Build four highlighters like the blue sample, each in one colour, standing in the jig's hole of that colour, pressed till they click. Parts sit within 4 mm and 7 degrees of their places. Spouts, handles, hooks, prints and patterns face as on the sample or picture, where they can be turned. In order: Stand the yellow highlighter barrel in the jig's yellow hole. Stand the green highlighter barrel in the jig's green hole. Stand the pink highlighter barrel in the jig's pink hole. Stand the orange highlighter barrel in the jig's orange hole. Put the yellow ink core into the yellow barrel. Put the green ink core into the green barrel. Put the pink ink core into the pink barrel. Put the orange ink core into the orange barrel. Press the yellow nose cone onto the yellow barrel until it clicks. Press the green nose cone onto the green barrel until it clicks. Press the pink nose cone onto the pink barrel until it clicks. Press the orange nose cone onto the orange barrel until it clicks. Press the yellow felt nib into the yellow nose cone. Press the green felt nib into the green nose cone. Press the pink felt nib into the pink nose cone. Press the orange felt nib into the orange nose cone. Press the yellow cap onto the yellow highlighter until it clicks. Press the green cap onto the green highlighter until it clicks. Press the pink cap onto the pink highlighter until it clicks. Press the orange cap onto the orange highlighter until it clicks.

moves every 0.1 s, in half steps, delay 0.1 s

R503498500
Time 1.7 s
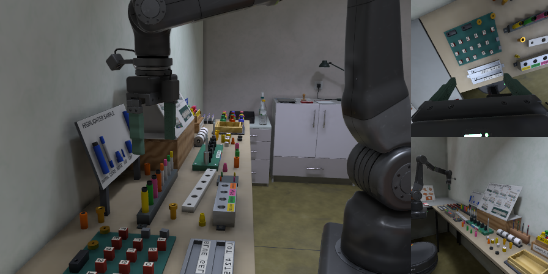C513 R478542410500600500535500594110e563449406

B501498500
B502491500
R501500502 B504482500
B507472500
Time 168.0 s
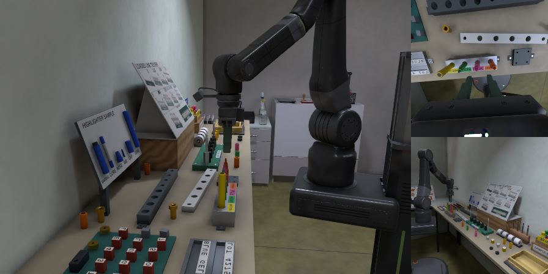C513 R517568495500600499512501599034e585448509

R517524606
R517524606
R517522603
R517522603
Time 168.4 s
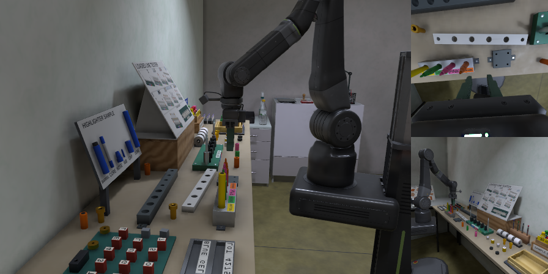C513 R521573518500600499512501599034e585447514

R517524606
R517524606
R516524605
R516524605
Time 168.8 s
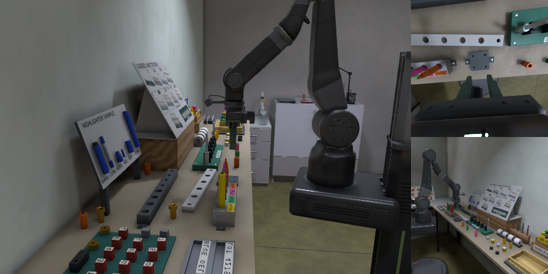C513 R525578541500600499512501599034e581448519

R516524605
R516524605
R517524606
R517522606
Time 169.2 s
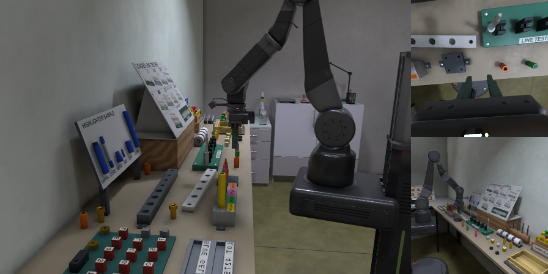C513 R529584564500600499512501599034e573450528

R516522605
R516524605
R516524605
R515522600
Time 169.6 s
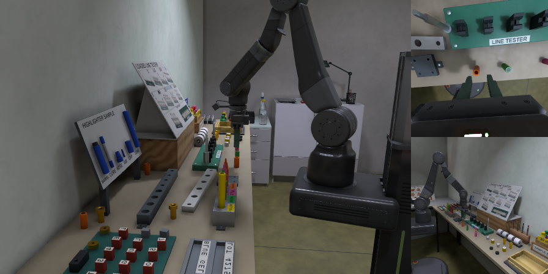C513 R532589587499600499512501599034e567455542

R513520589
R510518565
R505516539
R502508516
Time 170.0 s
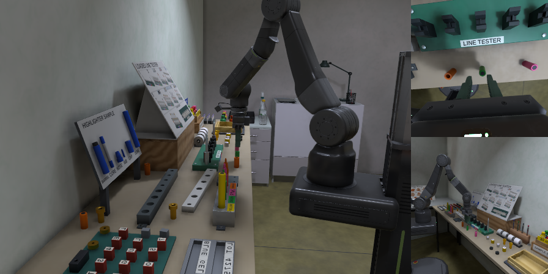C513 R535593604500600499512501599034e563460555

R502502503
hold
hold
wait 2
R499498496
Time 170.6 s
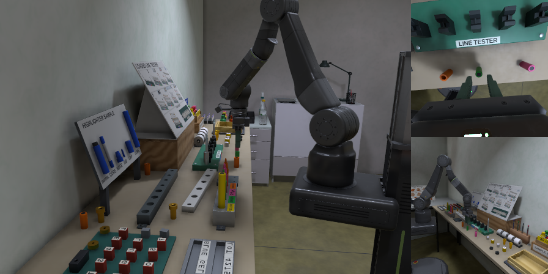C513 R535594605500600500512500599034e562461557

hold
R501498494
hold
hold
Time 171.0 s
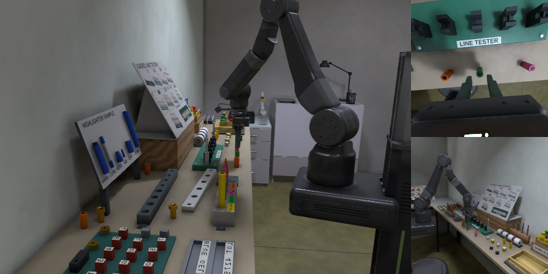C513 R535594604500600500512500599034e562461556

R502500499
R502508499
R502526499
R502538499
R500540500
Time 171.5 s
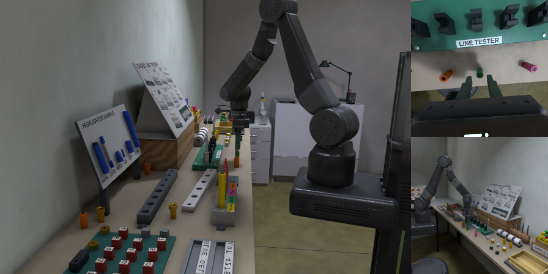C513 R535597605500600500512500599034e561462558

R502530499
R500516497
R500502497
hold
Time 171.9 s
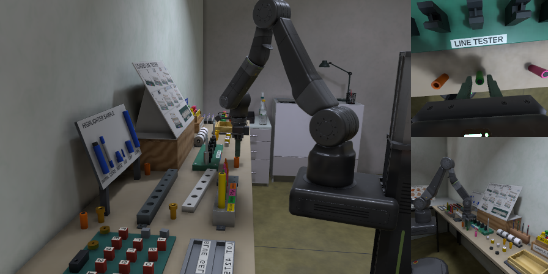C513 R535603605500600500512500599034e557466561

R502498499500500500466
hold
hold
hold
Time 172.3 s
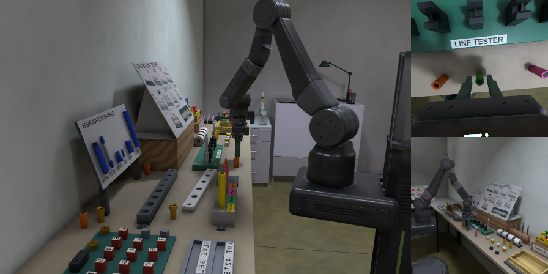C513 R535603605500600500512500599034e557466561

hold
hold
hold
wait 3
R502480499
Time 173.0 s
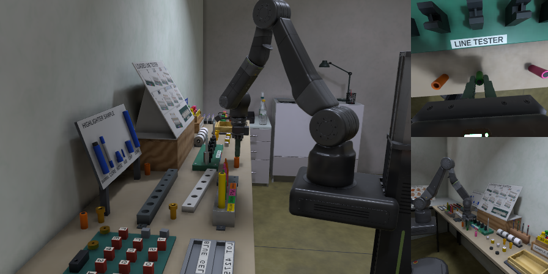C513 R535603605500600500512500599018e557466561

R500456497
R501428492
R499412483
R494416457
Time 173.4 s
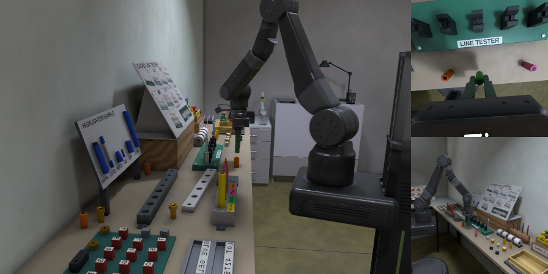C513 R535592604500600500512500599018e562461556

R488432426
R486456404
R484474395
R482482392
